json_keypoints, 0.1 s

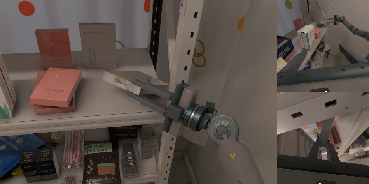R 650 -388 106, 69 73 0, -31 29 -91, 25. L 516 220 235, 26 -84 -47, -90 -39 20, 128. Camera 99 -300 564, 75 -13 -64, -14 -99 4
{"right": {"points": [567.8, -475.3, 106.5, 657.2, -394.6, 126.6, 643.3, -381.6, 85.7]}, "left": {"points": [484.9, 321.5, 291.2, 449.8, 191.4, 249.7, 582.6, 249.4, 219.6]}}

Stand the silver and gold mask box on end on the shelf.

{"right": {"points": [572.3, -450.8, 134.7, 670.6, -381.1, 153.0, 654.1, -362.0, 117.7]}, "left": {"points": [484.8, 321.9, 291.1, 449.8, 191.8, 249.7, 582.6, 249.7, 219.7]}}
